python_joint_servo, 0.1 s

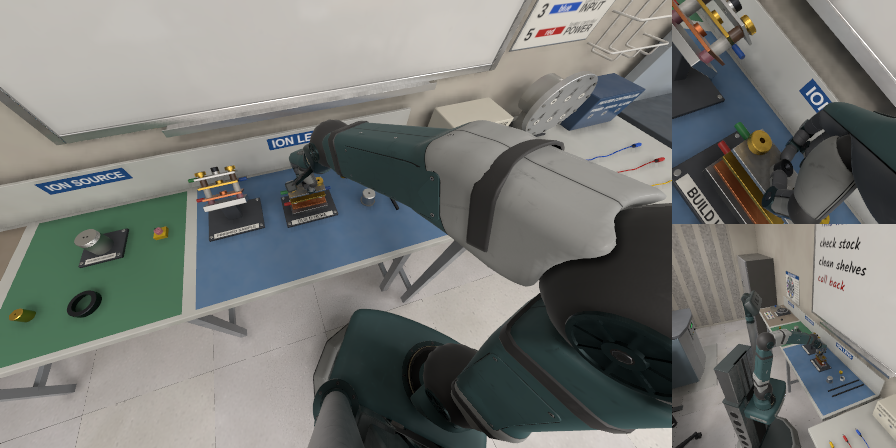R joints -55 4 113 24 0, 344 429 95, 1 2 -100, 58 82 2, 6, tips 18 32 107, 18 60 108, 7 45 63. Torso joints 460. Base. Head 23 58. Camera 3 199 547, 49 20 -85, 38 -92 0
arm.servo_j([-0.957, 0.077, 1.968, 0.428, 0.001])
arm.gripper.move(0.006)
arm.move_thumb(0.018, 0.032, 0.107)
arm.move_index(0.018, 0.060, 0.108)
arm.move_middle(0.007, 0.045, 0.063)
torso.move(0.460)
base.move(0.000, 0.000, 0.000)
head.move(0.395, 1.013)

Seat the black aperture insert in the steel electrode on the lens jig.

arm.servo_j([-0.957, 0.078, 1.966, 0.428, 0.001])
arm.gripper.move(0.000)
arm.move_thumb(0.017, 0.036, 0.104)
arm.move_index(0.019, 0.052, 0.104)
base.move(0.000, 0.000, 0.001)
